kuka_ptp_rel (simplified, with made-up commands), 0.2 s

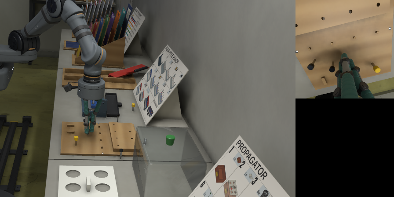R joints -8 55 41 96 -13 50 -90, 489 -271 31, 0 0 -100, 49 -87 0, 10. Torso joints 710. Base. Camera 394 -1759 742, 19 92 -35, 98 -16 12

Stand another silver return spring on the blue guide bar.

PTP_REL {A1 -0.16, A2 -1.14, A3 -4.91, A4 0.64, A5 -1.56, A6 5.10, A7 -0.17}
GRIP(7.0)
